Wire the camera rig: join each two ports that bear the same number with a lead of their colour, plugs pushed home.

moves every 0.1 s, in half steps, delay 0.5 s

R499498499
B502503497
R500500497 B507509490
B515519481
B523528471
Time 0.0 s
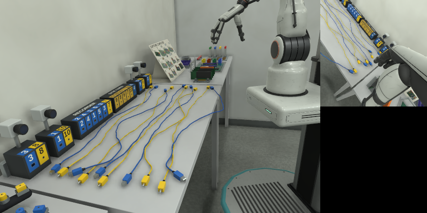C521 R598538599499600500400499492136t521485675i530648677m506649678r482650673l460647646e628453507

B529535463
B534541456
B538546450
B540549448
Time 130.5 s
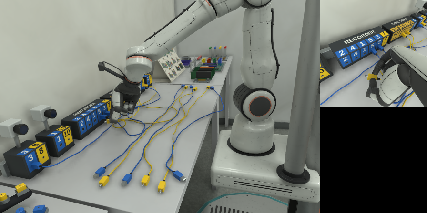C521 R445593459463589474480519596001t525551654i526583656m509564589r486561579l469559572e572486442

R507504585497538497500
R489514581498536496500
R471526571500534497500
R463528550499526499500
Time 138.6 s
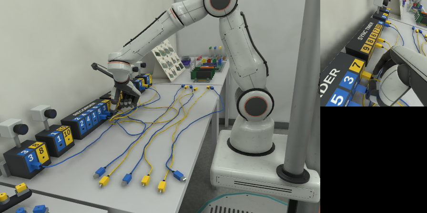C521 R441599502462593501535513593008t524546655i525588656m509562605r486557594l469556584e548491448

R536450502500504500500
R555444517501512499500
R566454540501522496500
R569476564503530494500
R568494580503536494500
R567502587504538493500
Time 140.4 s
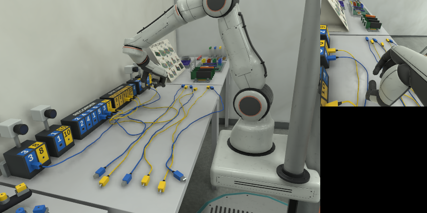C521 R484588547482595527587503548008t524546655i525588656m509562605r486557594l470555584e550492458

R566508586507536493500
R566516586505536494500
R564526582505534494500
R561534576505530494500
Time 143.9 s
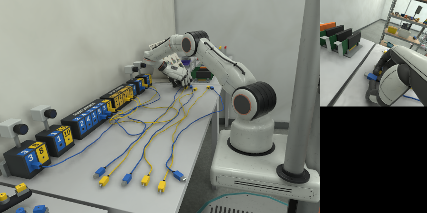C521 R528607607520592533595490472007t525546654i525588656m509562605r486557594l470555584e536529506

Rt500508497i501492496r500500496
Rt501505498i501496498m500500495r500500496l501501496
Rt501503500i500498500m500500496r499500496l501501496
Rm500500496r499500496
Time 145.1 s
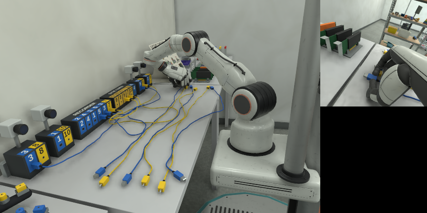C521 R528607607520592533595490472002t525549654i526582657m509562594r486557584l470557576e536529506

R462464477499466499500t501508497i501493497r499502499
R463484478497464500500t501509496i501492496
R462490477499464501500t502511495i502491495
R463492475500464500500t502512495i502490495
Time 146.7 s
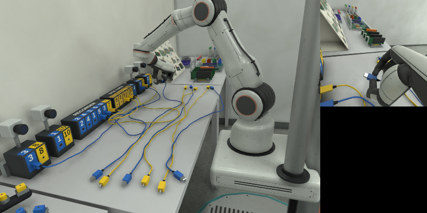C521 R496590578492594535586489549001t524550654i526582656m509564589r485561580l469559572e545498471

R454500405496484502500
R454500405496484502500
R455500406497486500500
R455502403497486500500
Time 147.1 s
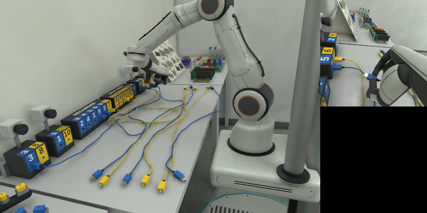C521 R484590558487594532577489563001t524550654i526582656m509564589r485561580l469559572e548493461

R454500405499486501500
R454500405497486500500
R454502405497488500500
R455502406497488500500
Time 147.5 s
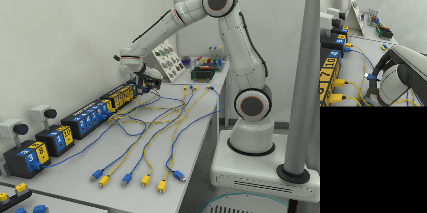C521 R474591537483594530569489572001t524550654i526582656m509564589r485561580l469559572e550491453

R454500405496486502500
R454500405496486502500
R454500405497486500500
R452502406497486500500
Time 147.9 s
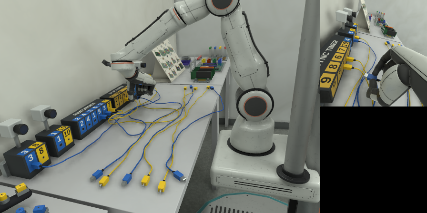C521 R464591516481594528561489579001t524550654i526582656m509564589r485561580l469559572e550491448

R450504406497486500500
R442514424497484500500
R432524447496482502500
R436528475496484502500
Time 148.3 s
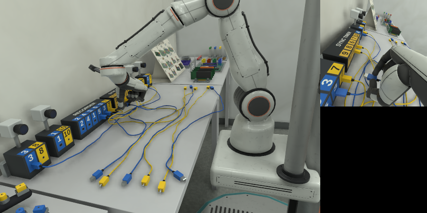C521 R454592495478594525553490584001t524550654i526582656m509564589r485561580l469559572e547491443

R449524497497488500500
R469514507499492501500
hold
Rt502512495r500501499
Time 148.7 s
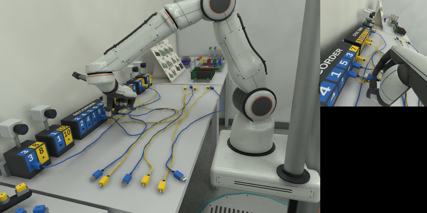C521 R443593475476594522543490590001t524550654i526582656m509564589r485561580l469559572e540494438

R503496503499500501500t501508497i501492497
Rt501506498i501494498
R500498506495504503500
R499496507489508506500
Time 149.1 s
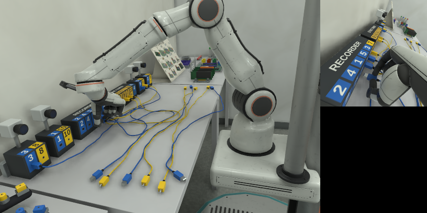C521 R432599472475595519535490593001t524550654i526582656m509564589r485561580l469559572e533498437

R498496509490508505500
R497496506
R496500504
R493498505
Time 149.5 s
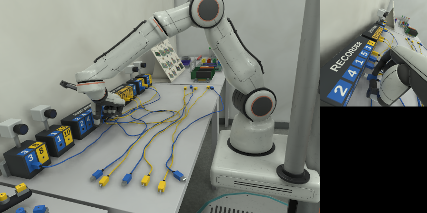C521 R431599472474595518534491593002t524550654i526582657m509564589r486562579l469559572e533498437

R493498505
R495498503
R493500505
R489500506t502508497i502492496
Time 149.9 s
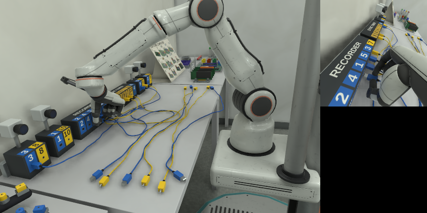C521 R430599473472595514539497592002t524550655i526582657m509564589r486562579l469559572e533498438

Rt502510496i502491496
Rt502511496i502490495
Rt503512495i502489494
Rt503513494i502487493
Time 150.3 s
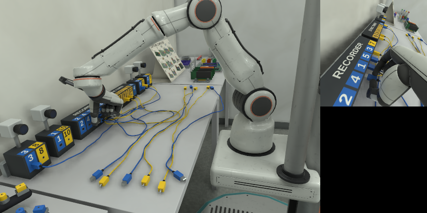C521 R429598474472595515539497592002t524550655i526582657m509564589r486562579l469559572e532498438

Rt503511495i502489495
Rt501505498i501495498
R503498503t500499500i501500500
R503498503499500501500i500501500
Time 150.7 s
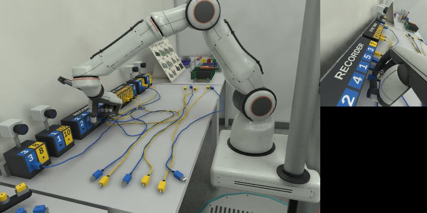C521 R428598474472595515539497592001t523550654i526582657m509564589r486562579l469559572e531499439

Rt500498500i499502500
R514500496501498501500t500498500i499503500
R528502490506496503500t500497500i499504500
R530504487507494504500i500504500
R522502490509492505500t500499500
R512502495t501500500i500501500m500498507r500500504l500499502
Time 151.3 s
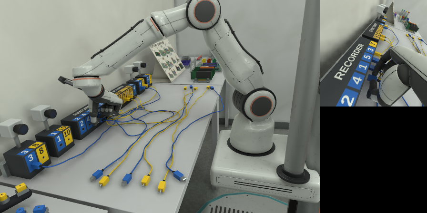C521 R428598474472595515539497592003t523548655i526582657m509564589r486562579l469559572e531499439

R506500500501498501500m500499508r500497508l501497507
R501500501m500499508r500498505l501498505
Rt501500500m500500508r500497508l501498507
Rm500499507r500498506l501499506
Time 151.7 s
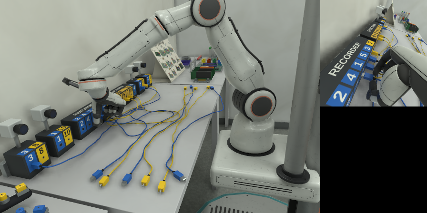C521 R431599473470594517537495593008t522546655i525586656m509564589r486562579l469559572e535497438

Rm500499505r500498506l501499506
R503498503m500500503r500500503
R504498504m500500502r500500502
R504500504
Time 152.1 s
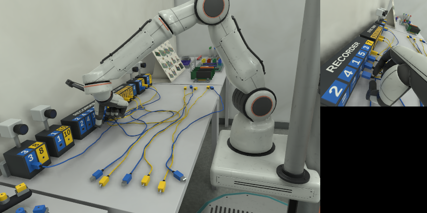C521 R433599472468593519534493594008t523546655i525587656m509563596r486559586l469557578e537496437

hold
hold
Rt500501500
Rt500505500i500495500
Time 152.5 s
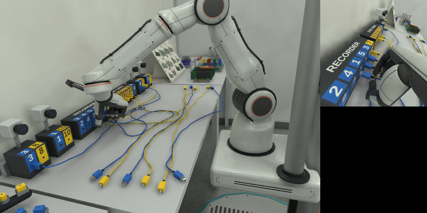C521 R433599472468593519534493594008t524546655i525587656m509561604r486557593l470555584e537496437

R501498501
Rt500504500i500495500
Rt500503500i500495500
Rt500503500i500495500
Rt500503500i500495500
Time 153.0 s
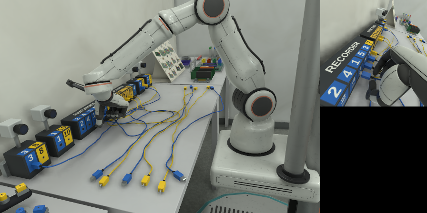C521 R433599473468593519534493594007t524546655i525587656m509561605r486557594l470555585e537496437

Rt500504500i500495500
Rt500504500i501495500
Rt500504500i501495499
Rt500500499i500499499
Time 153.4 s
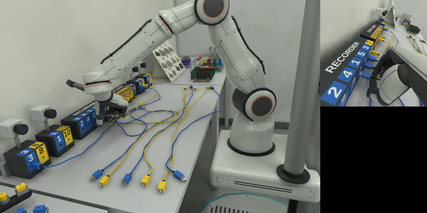C521 R433599473468593519534493594000t524551655i526581657m509561605r486557594l470555585e537496437

Rt501505498i501494497m500500499r500500498l501500498
Rt501505497m500500497r500500497l501501497
Rt501506497i501493497m500500496r500500496l501501497
Rt501507497i501493496m500500496r500501497l500501497
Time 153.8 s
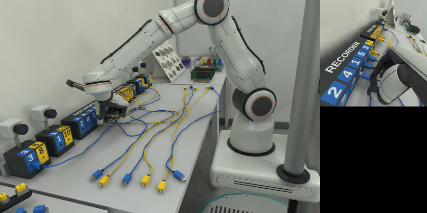C521 R433599473468593519534493594000t524555655i526576657m509561605r486557594l470555585e537496437

Rt501507496i501492495r500501497
Rt502508496m500500498l500500498
R496496502
R489494501t502509496i502490495m500501498r500501498l501500499
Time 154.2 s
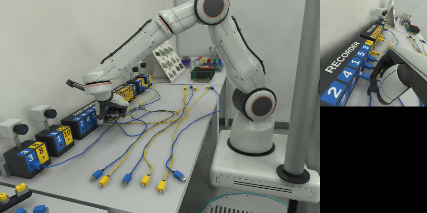C521 R433599473468593519535493594000t524555655i526576658m509562603r486557591l470556582e537496438

R482494502t502510495i502490494l501500499
R479498505
R482498505t502511494i502489493m500500498r500500499l500500499
hold
Rt502512494i502487493r499500498l500501499
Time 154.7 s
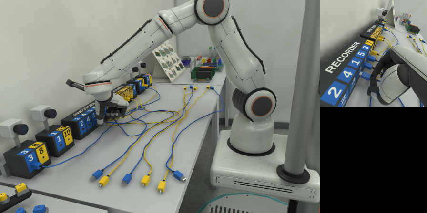C521 R433599473468593519535493594000t524555655i526576657m509562599r486558588l470557579e537496438

hold
Ri503486493m500500499r500501499l501500499
R490498505t501506497i501493497
R500498506499500501500t500499500i500500499m500500501r500500501l500500501
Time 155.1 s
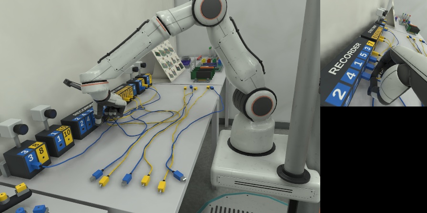C521 R431599473468593519535493593000t524556655i526576657m510563597r486559586l470557578e535497437

R503498505i500501500m500500501l500500501
R503500505t500498500i500502500
Rt500497500i499504501
Rt500496500i499505501
Rt500491500i498510500m500500503r500500503l500500502
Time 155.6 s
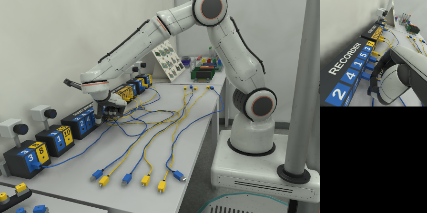C521 R431599473468593519535493593000t524556655i526576657m510563595r486559585l470557577e535497438

Rt501490500i499508499m499498505r500498504
Rt501493500m499498505r500498505l500500502
Rt501500500m499499504r500499504l501500502
Rm500500503r500500503l501500502
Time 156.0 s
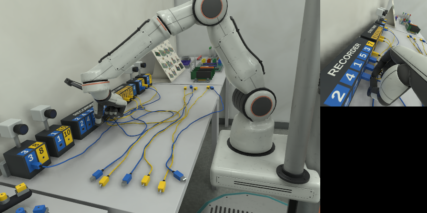C521 R431599474468593518536494593000t523553655i526579657m510563596r486559586l469557578e536496438

Rm500501503r500501502l500500502
Rt500501500l500499502
Rm500501502r500500501
Rl501499501
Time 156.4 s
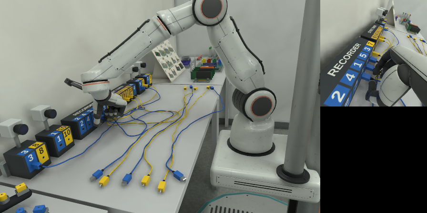C521 R431599474468593518536494593010t524543655i525588657m509561602r486557591l469557580e536496438

Rl501499501
R508488500
R518470495
R527456482500492500500
R535450464499482499500
R533458454497472497500
R523476451496466499500
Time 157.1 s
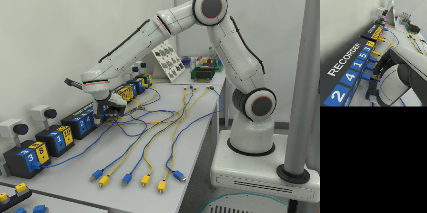C521 R431599474468593518536494593008t525546655i525588657m509561605r486557594l470556584e536496438

R514492451496464499500
R510498450496464499500
R509498451497464500500
R509500451497464500500
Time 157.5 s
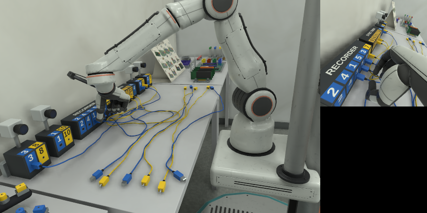C521 R436591470467593516530494595008t525546655i525588657m509561605r486557594l470555584e545492438

R509500451496464499500
R509500454496464499500
R507498453496462499500
R509500451496462499500
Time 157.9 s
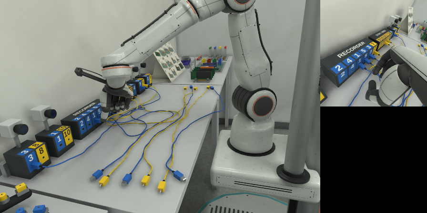C521 R440588458465593505503496600008t525546655i525588657m509561605r486557594l470555584e558488438

R507500453496464499500
R506500452496464499500
R506498452496462499500
R506500452496462499500
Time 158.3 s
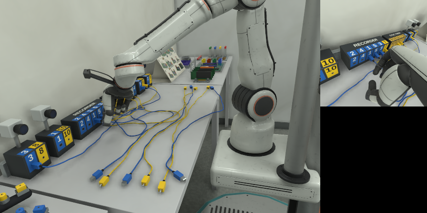C521 R441589447466594494476498597008t525546655i525588657m509561605r486557594l470555584e566487439

R506502452496462499500
R507506450496464499500
R507510444494464500500
R507514442494464500500
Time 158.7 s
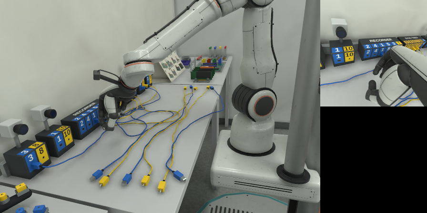C521 R443589435470594483451500587008t525546655i525588657m509561605r486557594l470555584e573486441

R509524436496464499500
R513534428496464499500
R515538433496470499500
R511534446496478499500
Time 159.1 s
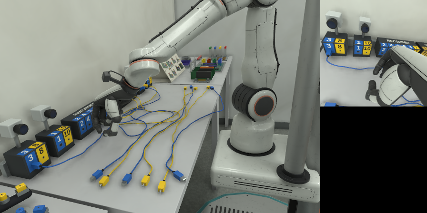C521 R444590424477594474428502570008t525546655i525588657m509561605r486557594l470555584e576486441

R507524466496488499500
R505512486
hold
R501500501
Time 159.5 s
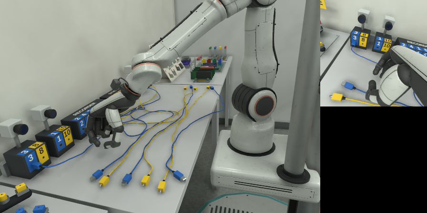C521 R446594411485593468414504551008t525546655i525588657m509561605r486557594l470555584e574486441

hold
hold
hold
hold
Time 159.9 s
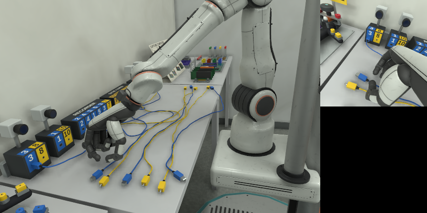C521 R448600400490593464408505538008t525546655i525588657m509561605r486557594l470555584e571486440

hold
R499498501
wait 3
R497504489
R492512476500498500500
